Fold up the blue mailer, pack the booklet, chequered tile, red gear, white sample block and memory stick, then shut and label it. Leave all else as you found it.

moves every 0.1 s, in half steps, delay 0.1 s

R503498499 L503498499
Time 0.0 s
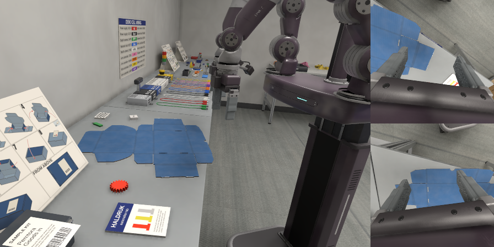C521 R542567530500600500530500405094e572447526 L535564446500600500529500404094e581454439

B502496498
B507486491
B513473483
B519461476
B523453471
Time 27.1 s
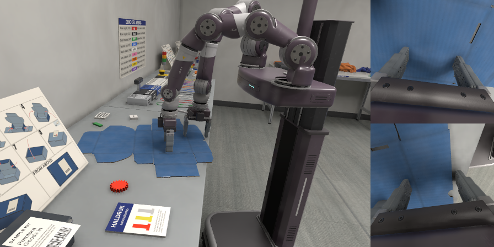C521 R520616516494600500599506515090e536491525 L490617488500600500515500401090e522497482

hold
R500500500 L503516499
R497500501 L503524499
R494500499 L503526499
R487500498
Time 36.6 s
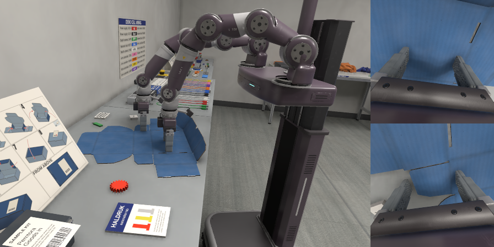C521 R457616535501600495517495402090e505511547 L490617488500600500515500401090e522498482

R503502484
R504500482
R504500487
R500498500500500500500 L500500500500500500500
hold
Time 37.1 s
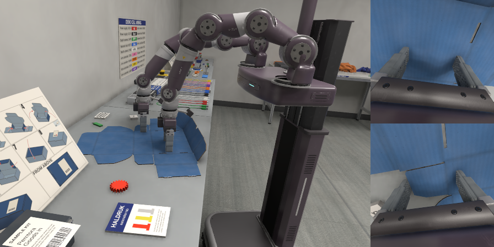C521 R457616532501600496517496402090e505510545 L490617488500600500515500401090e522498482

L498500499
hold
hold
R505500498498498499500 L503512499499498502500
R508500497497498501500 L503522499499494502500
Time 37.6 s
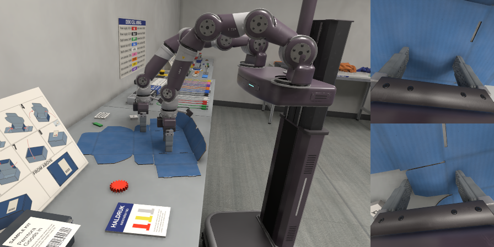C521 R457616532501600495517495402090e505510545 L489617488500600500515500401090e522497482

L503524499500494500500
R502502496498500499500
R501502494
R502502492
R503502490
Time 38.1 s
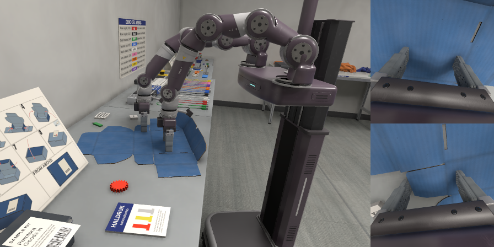C521 R458616532500600494518494402091e505510545 L489617488500600500516500401090e521498482

R503500490
R503494490
R502484487
R503476486
R503472484
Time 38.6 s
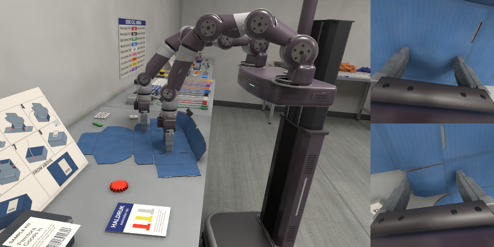C521 R458614532500600495518495402092e505508545 L489617488500600500516500401090e521498482

R505468480
R506466474
R509464464499500497500
R508464455
R511472445498500499500
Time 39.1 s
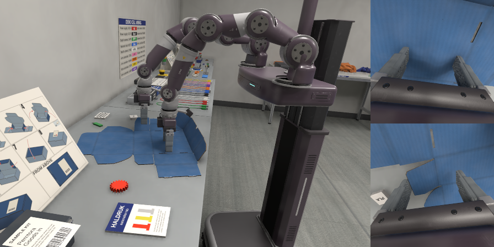C521 R458605528500600496518496402091e507500542 L489617488500600500517500401090e521498482

R513482437498500499500
R514500431
R514518431496500498500
R512534435
R512548444
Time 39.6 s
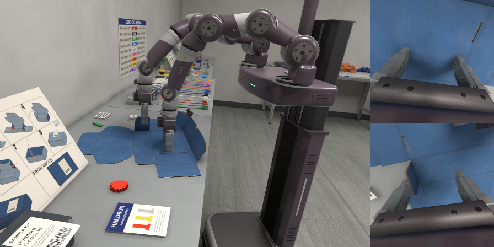C521 R462598511499600499518499402089e510497532 L489617488499600500517500401090e521498482

R508554460
R505548480495498497500
R500490509497498501500
R507438537501498503500
R512438539502490501500
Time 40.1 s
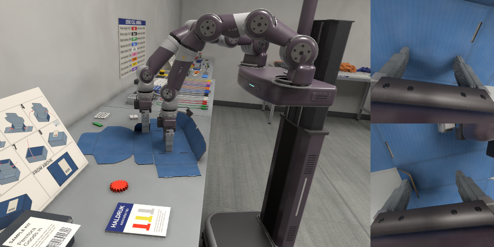C521 R463604505501600499518499402090e511502528 L489617488500600500517500401090e521498482

R515464529503480499500
R519488516503472499500
R522504506501466498500
R523510502501462498500
R522510504500464500500
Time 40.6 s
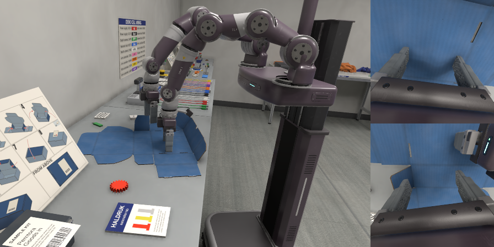C521 R469596511500600500541500409090e513490531 L489617488500600500517500401090e521498482

R522512504500464500500
R523512502500464500500
R523512502501464498500
R523512502501464498500
R528514502501462498500
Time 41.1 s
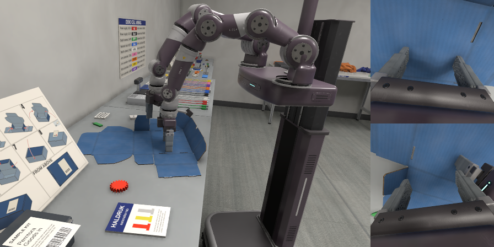C521 R474599512499600500570500428089e514487530 L489617488500600500517500401090e521498482

R538516505502462496500
R545520508503460495500
R553524510505458494500
R558530513506456492500
R541532507504456495500
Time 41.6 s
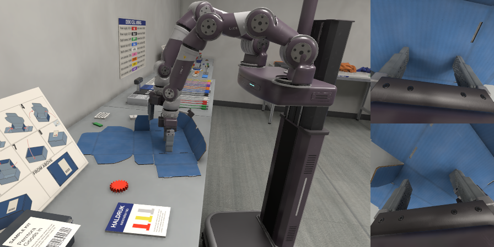C521 R480600513498600498589500455089e515485530 L490617488497600499515500401090e522497482

R530528506505458498500
R521512503502460501500
R522510504502462501500
R521510503502466501500
R513506502500480500500
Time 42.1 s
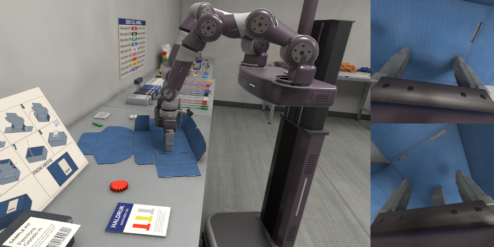C521 R488605514500600500599500488090e516486528 L490617488500600500515500401090e521498482

hold
R498500499500500500500
hold
R497506501
R497538510
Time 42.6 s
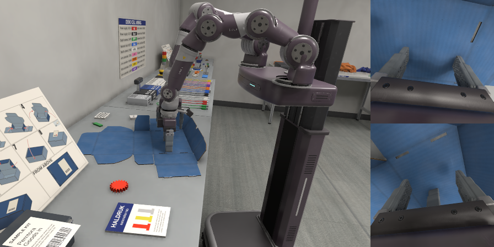C521 R490606514500600500600500497090e516486528 L490617488500600500515500401090e521498482

R497566516
R497560512
R498538504
R500518500
hold
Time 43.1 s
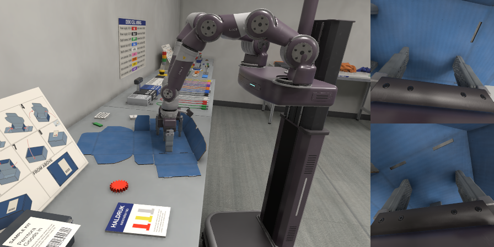C521 R489616516500600500600500497090e513495528 L490617488500600500516500401090e521498482

hold
L504480491
L508438479
L509412464
L521414452
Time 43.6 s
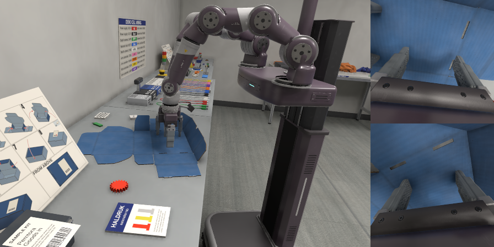C521 R489616516500600500600500497090e513495528 L490611486500600500517500401090e523492480

L539434448499498502500
L555456447498500504500
L573478446498500504500
L585494448497500505500
L590500448497500507500
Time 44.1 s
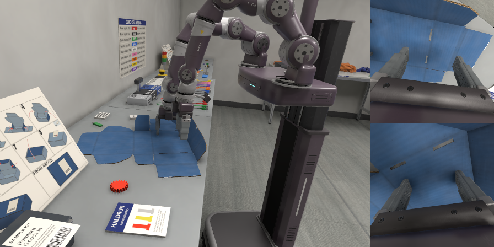C521 R489616516500600500600500497090e513495528 L505595471495600499518500402090e531473471

L592500449498500508500
L592500449498498508500
L592504449497498505500
L579518456497500505500
L555534464
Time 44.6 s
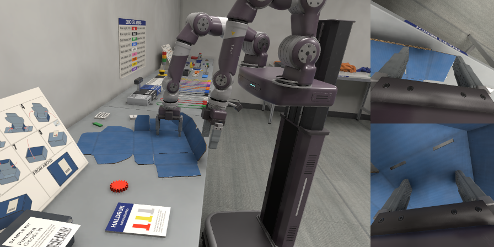C521 R489616516500600500600500497090e513495528 L528596459488599498518501402090e552471462

L513548477497500501500
L473552487
L447534490
L435514488
L434504490
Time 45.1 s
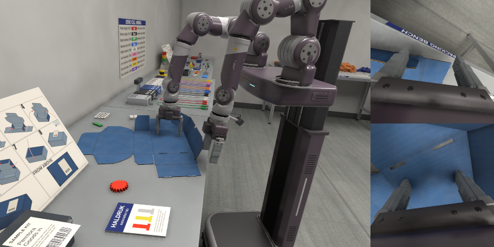C521 R489616516500600500600500497090e513495528 L527607453486599498518500402090e554482458

L441502494
L441504502499498497500
L441502511498498495500
L451500523499500493500
L463500531500500491500
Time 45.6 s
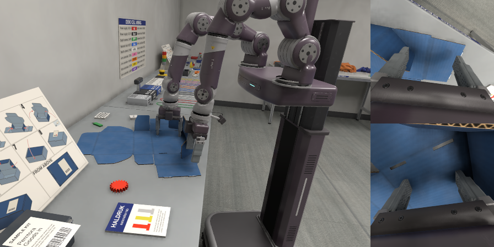C521 R489616516500600500600500497090e513495528 L512607454489599498518501402090e536482457

L467500535500498491500
L473502538500498491500
L479504543500500491500
L485502544503500490500
L496498545
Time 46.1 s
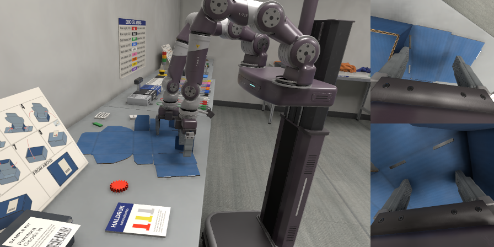C521 R489616516500600500600500497090e513495528 L506607464498600499518500402090e523481464

L507498546
L505474522
L494440488
L475440470501500498500
L452464470
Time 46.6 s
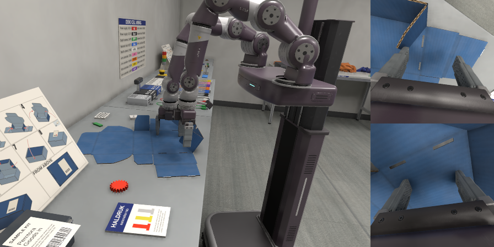C521 R489616516500600500600500497090e513495528 L505599468499600500518500402090e525476468

L433492474
L417512478502500501500
R502518501500500500500 L412520480504500502500
L411522481
L419530483502500501500
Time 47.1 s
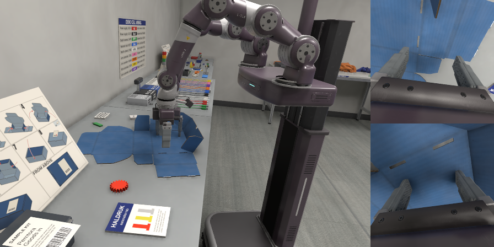C521 R489616516500600500600500497090e513495528 L485599461500600502518502402090e522481463

L432544485504500502500
L450560489505500504500
L470572494505500504500
L484562497
L494540499
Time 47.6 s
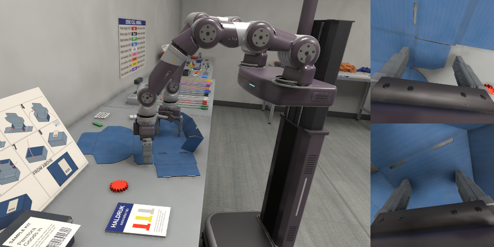C521 R489616516500600500600500497090e513495528 L471614458499600506518506402090e516502459

L500518500
L500506500
hold
hold
L497506510
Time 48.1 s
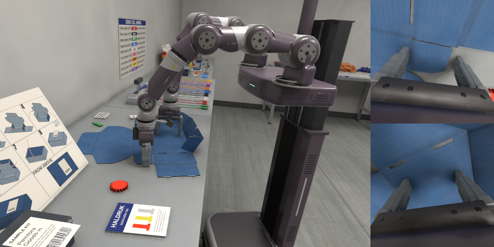C521 R489616516500600500600500497090e513495528 L471617458498600505518505402090e516507459

L495504520
L494504522
L497504516
hold
L499502506
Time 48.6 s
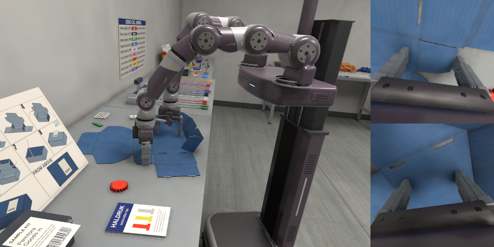C521 R489616516500600500600500497090e513495528 L470617461499600505518505402091e516507461

L498496508
L498486508
L499476511
L497470514
L498468519
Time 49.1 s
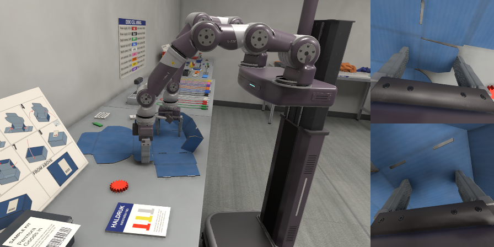C521 R489616516500600500600500497090e513495528 L470614461498600505518505402091e516504462

L497464525503500499500
L496462536
L496462545501500498500
L493470556
L492482563502500501500
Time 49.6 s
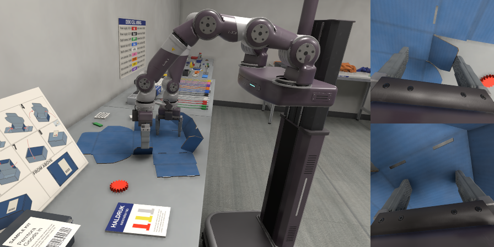C521 R489616516500600500600500497090e513495528 L469604467499600503517503402091e517496466

L491500569
L490518571504500500500
L490536566
L492550558
L495558542
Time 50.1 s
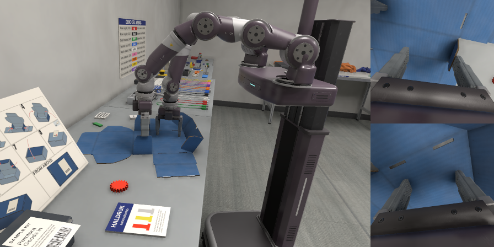C521 R489616516500600500600500497090e513496528 L465600486500600500518500402089e517497477

L497556521
L490518484505502504500
L491484449499500502500
L491478431497500501500
L487484427
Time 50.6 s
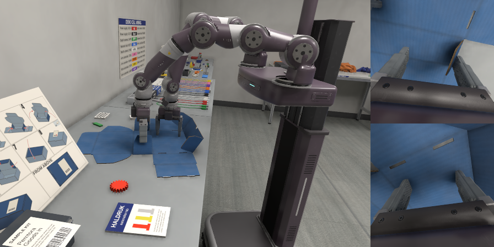C521 R489616516500600500600500497090e513495528 L464606482500600501518501402090e516504477

L482494427498500499500
L482498431
L489500459
L497500488
hold
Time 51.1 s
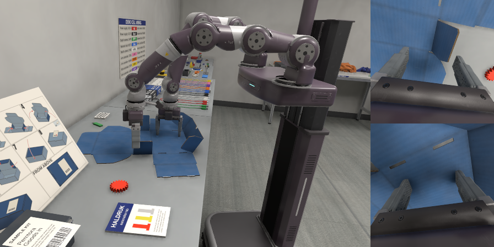C521 R489616516500600500600500497090e513495528 L460604467500600500517500402090e515505467

hold
hold
hold
L499500502
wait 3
L497502501500500500460
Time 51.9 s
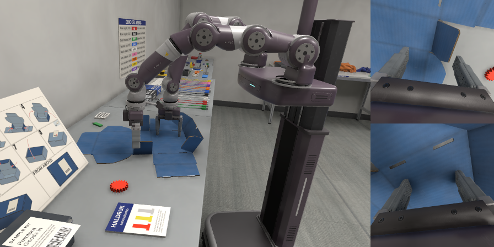C521 R489616516500600500600500497090e513495528 L460604467500600500518500402090e515505467

L496502505500502500460
L496500503500502500460
L499498502500500500460
L500498500500500500462
hold
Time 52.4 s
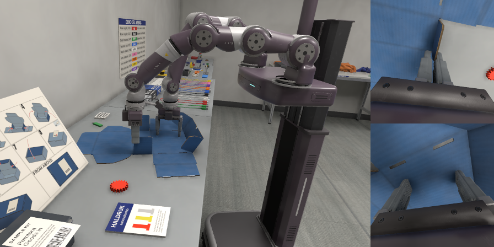C521 R489616516500600500600500497090e513495528 L460604467500600500517500401002e515506467

hold
hold
L508494506
L519488507502500501507
L531484509
L542482509
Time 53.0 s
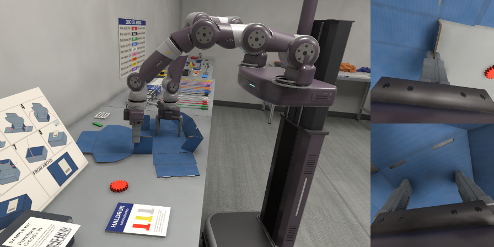C521 R489616516500600500600500497090e513495528 L461603467497600499517499401002e516502468

L549486513503500495507
L554492513
L554496513
L557502515
L558510513
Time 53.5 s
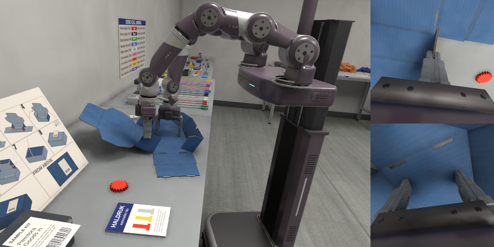C521 R489616516500600500600500497090e513495528 L472599469498600499518499402003e519490469

L556516514
L554522513
L552526512
L548528512
L544530510
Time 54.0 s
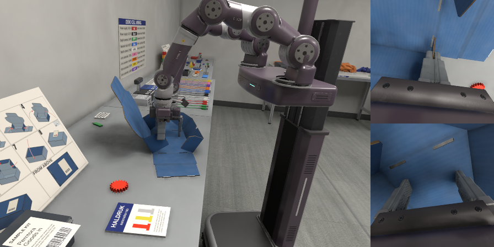C521 R489616516500600500600500497090e513495528 L485602471498600499518499402003e521485471

L539530510
L531530509
L517522506
hold
hold
